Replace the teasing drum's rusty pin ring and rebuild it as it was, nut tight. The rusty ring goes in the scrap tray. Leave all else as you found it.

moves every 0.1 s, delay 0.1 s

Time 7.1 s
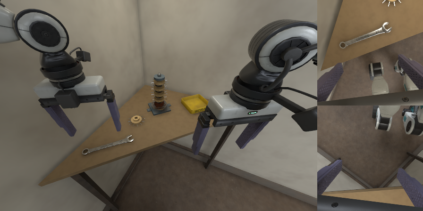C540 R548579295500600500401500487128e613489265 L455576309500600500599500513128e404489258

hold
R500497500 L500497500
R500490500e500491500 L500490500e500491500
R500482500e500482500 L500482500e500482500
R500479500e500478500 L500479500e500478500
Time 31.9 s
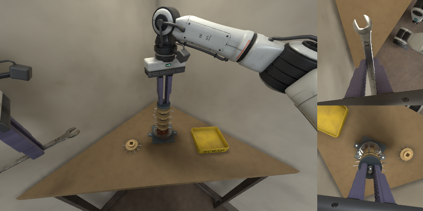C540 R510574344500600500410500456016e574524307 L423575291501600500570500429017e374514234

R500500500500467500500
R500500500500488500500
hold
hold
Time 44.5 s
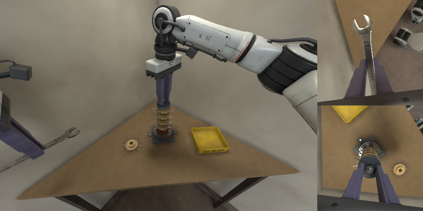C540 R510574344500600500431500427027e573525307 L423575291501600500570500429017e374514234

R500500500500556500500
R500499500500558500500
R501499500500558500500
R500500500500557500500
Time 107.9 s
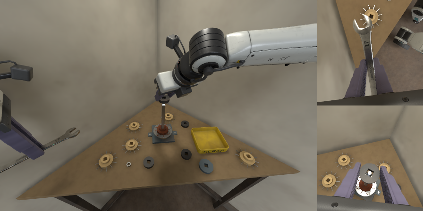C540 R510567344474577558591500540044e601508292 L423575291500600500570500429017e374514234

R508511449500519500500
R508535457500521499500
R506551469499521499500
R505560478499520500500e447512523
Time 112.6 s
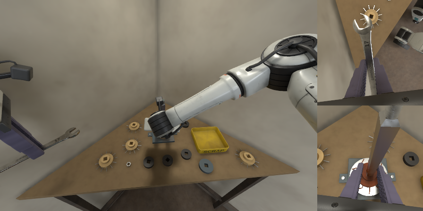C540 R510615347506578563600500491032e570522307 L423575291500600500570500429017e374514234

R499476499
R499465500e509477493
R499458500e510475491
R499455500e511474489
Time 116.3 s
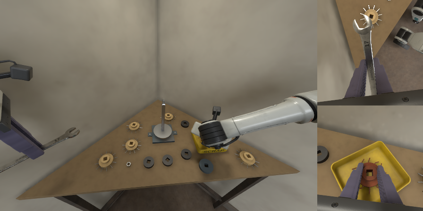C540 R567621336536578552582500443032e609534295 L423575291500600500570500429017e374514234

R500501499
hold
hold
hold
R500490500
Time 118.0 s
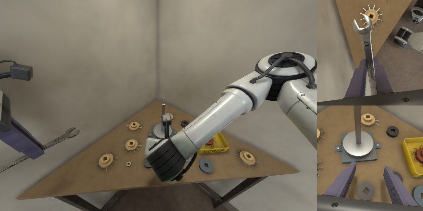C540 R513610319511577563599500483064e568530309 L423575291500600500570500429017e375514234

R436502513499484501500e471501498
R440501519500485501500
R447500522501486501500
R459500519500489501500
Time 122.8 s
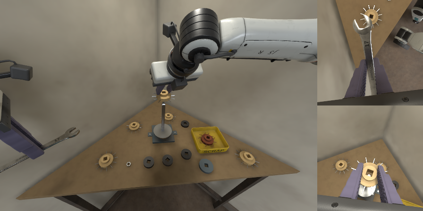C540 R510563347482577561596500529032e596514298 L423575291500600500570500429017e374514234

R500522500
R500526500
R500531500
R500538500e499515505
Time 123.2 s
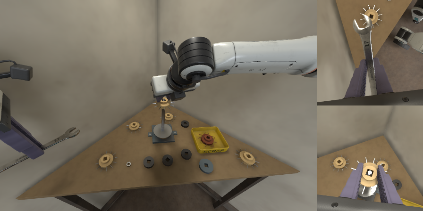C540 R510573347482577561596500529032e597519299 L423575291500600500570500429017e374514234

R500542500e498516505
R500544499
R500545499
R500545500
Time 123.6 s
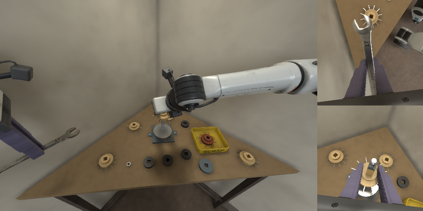C540 R510589347482577561596500529032e596527302 L423575291500600500570500429017e374514234

R500543500
R500536500e496518503
R500527500
R500516500
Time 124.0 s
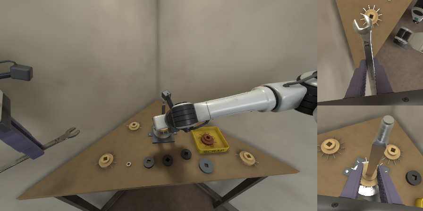C540 R510610347482577561596500529032e594537303 L423575291500600500570500429017e374514234

R500508499499500500518
hold
R500501500
hold
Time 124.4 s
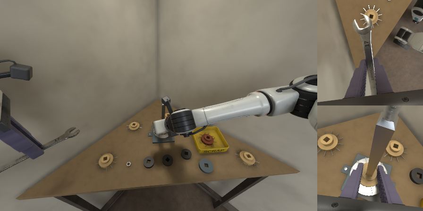C540 R510614347482578560596500529032e594539304 L423575291500600500570500429017e374514234

hold
hold
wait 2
R500490500
R501481497
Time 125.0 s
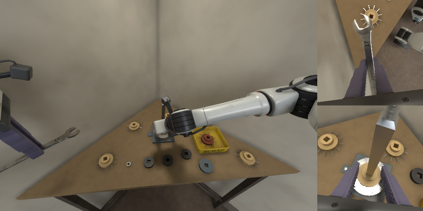C540 R510614347482578560596500529050e594539304 L423575291500600500570500429017e374514234

R506478482
R510481465500501500526e510488495
R511492453500505500500e500495500
R510504447500509499500e486504507
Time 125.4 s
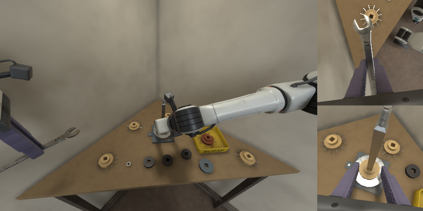C540 R512606339481578560596501529050e597535302 L423575291500600500570500429017e374513234

R506514449500513500500e469516513
R503521455500515500500e458524514
R501518465500513500500e460520511
R500512477500509499500e468511507
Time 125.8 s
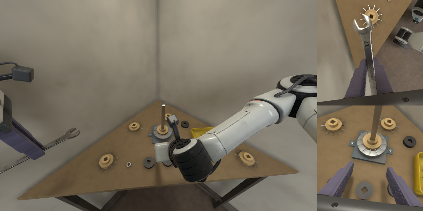C540 R515611317492578563599501512076e586541306 L423576291500600500570500429017e374514234

R500505489e482502503
R500503496
hold
hold
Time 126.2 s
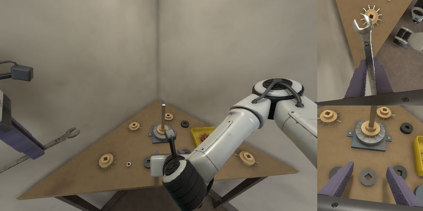C540 R515614311498577563600500504076e577544308 L423576291500600500570500429017e374514234

R500509500499500500486
R501518500
R500522500
R500522500
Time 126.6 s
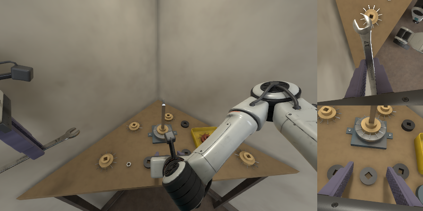C540 R515618311498578563600500503076e577546308 L423576291500600500570500429017e374514234

R500516500
R500508500500500500460
R500503500500500500460
R500501499500500500460
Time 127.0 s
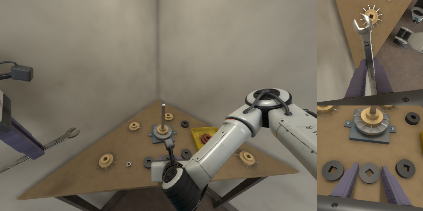C540 R515625311498578563600500503045e576551308 L423576291500600500570500429017e374514234

R500501499500500500490
R500501499500500500490
R500501499500500500490
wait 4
R500491500e501490502
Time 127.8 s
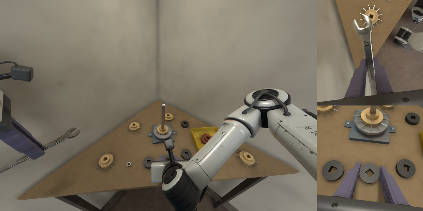C540 R515625311498577563600500503045e576551308 L423576291500600500570500429017e374514234

R500478500
R500463500
R500452500500500500500e505463500 Le500499500
R500446502500498500500e507450498
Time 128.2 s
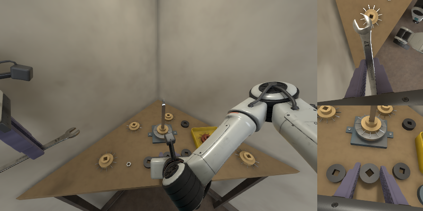C540 R515616311498578563600500503045e577545308 L423575291500600500570500429017e374514234

R499445505500496500500e516453494
R498444510500492500500e527460488
R497443515500486500500
R496443521500480500500
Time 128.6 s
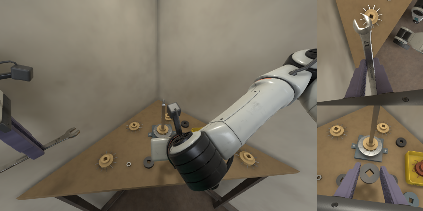C540 R514592313493578562599500510045e584525305 L423575291500600500570500429017e375514234

R495445526500476500500e552494476
R493454534500474500500
R492467541501473500500
R493483545501474501500
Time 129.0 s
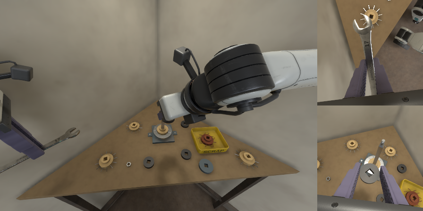C540 R512569324473579556590500543045e604521296 L423575291500600500570500429017e374514234

R494497544501478501500
R495504536501484500500
R495505526502489500500
R497504513502494500500
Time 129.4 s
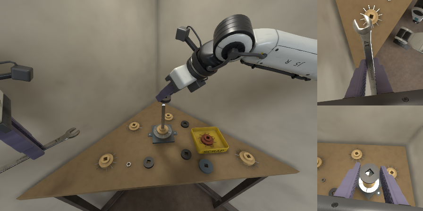C540 R509565343456578544572501570045e610527293 L423576291500600500570500429017e374514234

R499502504
R500501500500500499500
hold
hold
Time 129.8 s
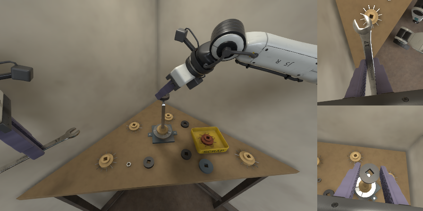C540 R508565346453577543568500574045e610529294 L423576291500600500570500429017e374514234

R501508499
R500516499
R500521500e503507499
R500524500500499500500e503508499
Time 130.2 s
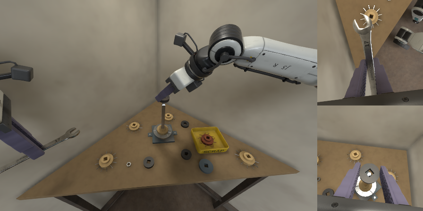C540 R509569346454578543568500573045e610530294 L423576291500600500570500429017e374514234

R500529500e504511499
R500535500
R500541500
R500545500
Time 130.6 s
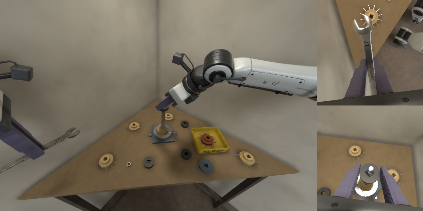C540 R508582346454578542567500574045e611535294 L423575291500600500570500429017e374514234

R500548499
R500546499
R500539500e499516500
R500531500e499512500
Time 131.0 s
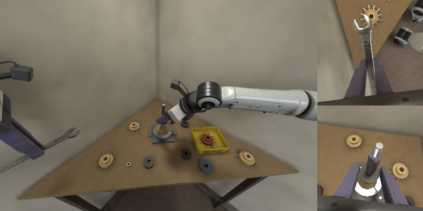C540 R508602346453578542567500574045e611545294 L423575291500600500570500429017e374514234

R500519500e500506500
R500509500500500500517e500502500
R500503500e500501500
hold
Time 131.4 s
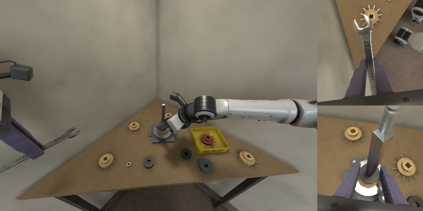C540 R508611346453577542567500574045e611548294 L423575291500600500570500429017e374514234

hold
hold
hold
hold
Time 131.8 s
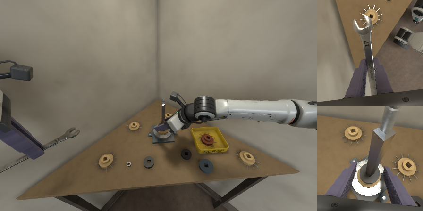C540 R508612346453578542567500574062e611548294 L423575291500600500570500429017e374514234

hold
R501490500
R503481497
R515478486
R525480472500500500503
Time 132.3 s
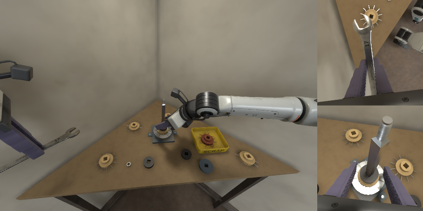C540 R510606344453578542567500574062e612546293 L423575291500600500570500429017e375514234

R515489458500498500500
R496500450499496500500
R475508452499495500500e489504510
R460511458500495500500
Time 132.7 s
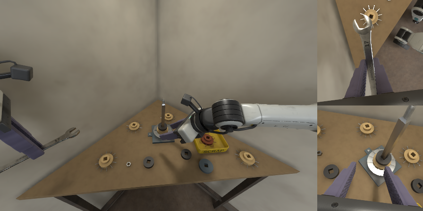C540 R513603326452578540564500576065e620545286 L423575291500600500570500429017e374514234

R450511469500494500500
R444509479500494500500
R440507487500494500500e440510530
R438506491499494500500e438507524
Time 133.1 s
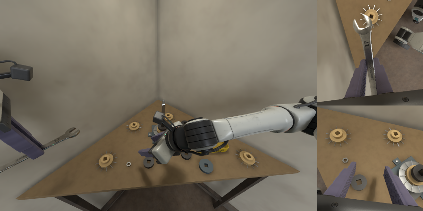C540 R490607314448578536558500582065e602550299 L423575291500600500570500429017e374513234

R439505494500494500500e441504518
R440505494500494501500e442505511
R442505494500495501500e446506506
R447504495500495501500e452504502
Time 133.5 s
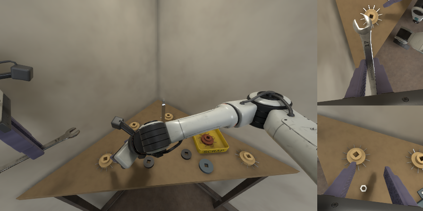C540 R463610311446578531550500586065e576553308 L423575291500600500570500429017e375514234

R460503497500496500500
R473502498
R487501499500499501500
hold
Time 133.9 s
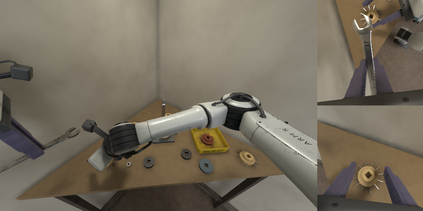C540 R447611309445578529546500589065e558554308 L423575291500600500570500429017e375514234

R500500501
hold
R500501500500500500485
R501508500
R501516501
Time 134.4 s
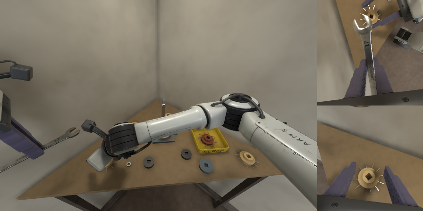C540 R447612310444578529546500589065e558554308 L423575291500600500570500429017e375514234

R500522501
R500522500
R500516500
R500508500501500500460
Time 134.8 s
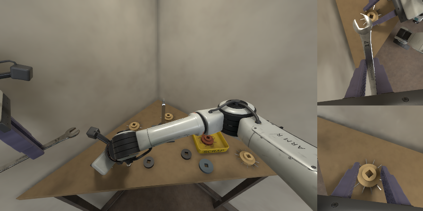C540 R447620310444578529546500589050e558559306 L423575291500600500570500429017e374514234

R500503500500500500460
R500501500500500500467
hold
hold
hold
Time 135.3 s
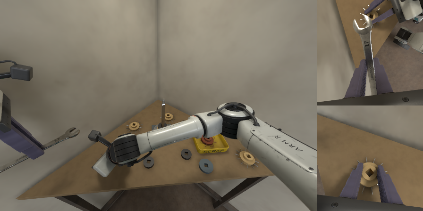C540 R447622310444578529546500589033e558561306 L423575291500600500570500429017e374514234

R500491500
R500479500
R500464500e500478505
R501454500e502471506
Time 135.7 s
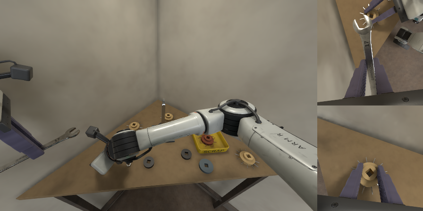C540 R447616310444578529546500589033e558559307 L423575291500600500570500429017e374514234

R503449502e503470505
R507449504e507470504
R516451509500502500500e514472503
R525453516500504500500e524473502 Le500500500
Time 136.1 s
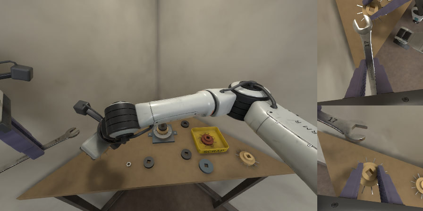C540 R449597311444578529546500589033e559546309 L423575291500600500570500429017e375514234

R535458522500504500500
R542464525500505500500
R545467527500506500500
R545467528500506500500
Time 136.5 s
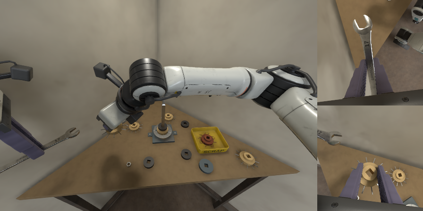C540 R463578319446577533552500585033e573536309 L423575291500600500570500429017e374514234

R546468528500506499500
R546471527500506499500
R545478528500506500500
R545487527500506500500
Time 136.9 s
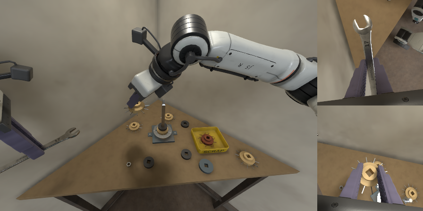C540 R486563333450578538560500580033e590531304 L423575291500600500570500429017e374514234

R543496526500505500500
R540503524500505500500e529504485
R531505519
R522504513500503499500
